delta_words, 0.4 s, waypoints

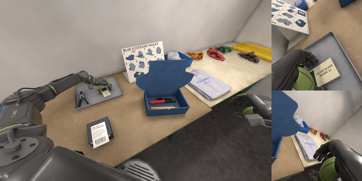R 418 336 221, 13 91 39, 28 -41 87, 29, tips 15 25 124, 21 69 125, 4 69 125, -12 69 121, -27 71 109. L -252 567 537, 2 100 2, -82 2 -56, 68, tips 15 -5 124, 22 -88 125, 4 -88 125, -13 -89 122, -28 -90 109. Base. Head 18 46. Camera 586, 0 72 69, 100 0 0

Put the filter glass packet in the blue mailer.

R away 1 open 1t500500500i500500500m500500500r500501500l500500500 L left 1 tipaway 0 close 12t500494500i499505500m500505500r500505500l500507500 B500500500
